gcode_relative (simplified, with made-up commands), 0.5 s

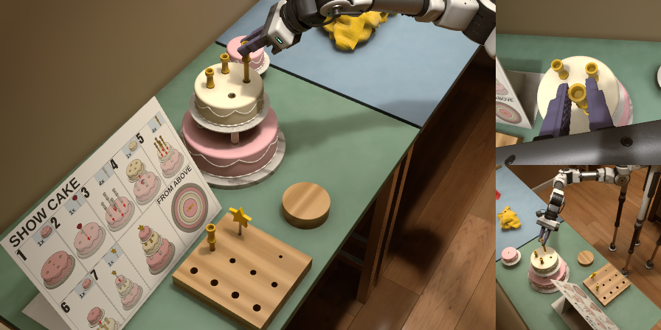R 832 361 300, 54 51 -67, 68 -73 -1, 18. Base. Camera -121 974 1199, 56 -36 -75, -55 -84 -1

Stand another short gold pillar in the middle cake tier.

G91 G1 X-0.9 Y0.5 Z-50.9 A0.0 B0.0 C0.0 S12.0
